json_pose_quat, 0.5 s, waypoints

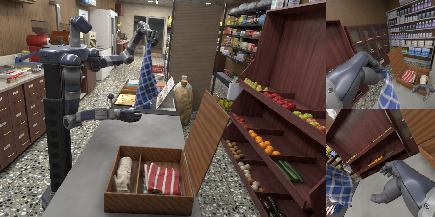R 446 -184 236, 23 94 -26, 97 -23 0, 70, tips 15 4 124, 21 89 125, 4 89 125, -13 90 121, -28 91 108. L 514 107 647, -1 -65 -76, -76 49 -42, 0, tips 15 -43 124, 24 -51 126, 3 -48 126, -12 -47 122, -28 -49 109. Base. Camera 590 -1517 745, 3 94 -33, 100 0 8
{"right": {"position": [0.446, -0.184, 0.236], "rotation": [0.376, -0.624, -0.491, -0.478], "gripper": 0.070, "thumb": [0.015, 0.004, 0.124], "index": [0.021, 0.089, 0.125], "middle": [0.004, 0.089, 0.125], "ring": [-0.013, 0.090, 0.121], "little": [-0.028, 0.091, 0.108]}, "left": {"position": [0.514, 0.107, 0.647], "rotation": [0.150, 0.392, -0.851, 0.316], "gripper": 0.000, "thumb": [0.015, -0.043, 0.124], "index": [0.024, -0.051, 0.126], "middle": [0.003, -0.048, 0.126], "ring": [-0.012, -0.047, 0.122], "little": [-0.028, -0.049, 0.109]}, "base": [0.000, 0.000, 0.000]}

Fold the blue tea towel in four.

{"right": {"rotation": [0.376, -0.624, -0.492, -0.477], "thumb": [0.015, 0.004, 0.125], "index": [0.021, 0.090, 0.126], "middle": [0.004, 0.088, 0.125], "ring": [-0.012, 0.090, 0.121], "little": [-0.027, 0.091, 0.108]}, "left": {"position": [0.511, 0.109, 0.647], "rotation": [0.113, 0.308, -0.902, 0.282], "thumb": [0.017, -0.063, 0.116], "index": [0.020, -0.038, 0.120], "middle": [0.004, -0.041, 0.122]}}
